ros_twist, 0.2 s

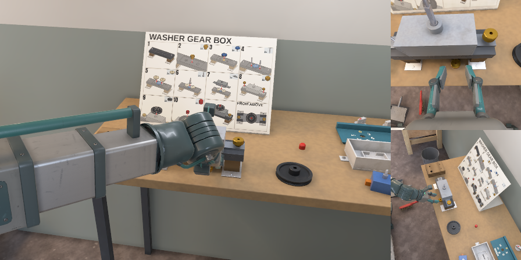R 630 -423 54, 72 1 -70, 2 -100 0, 42. Camera -53 -495 507, 87 13 -47, 16 -99 2

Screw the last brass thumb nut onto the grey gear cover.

twist: {linear: {x: 0.061, y: 0.003, z: -0.056}, angular: {x: 0.00, y: 0.00, z: 0.00}}
gripper: {position: 0.042}
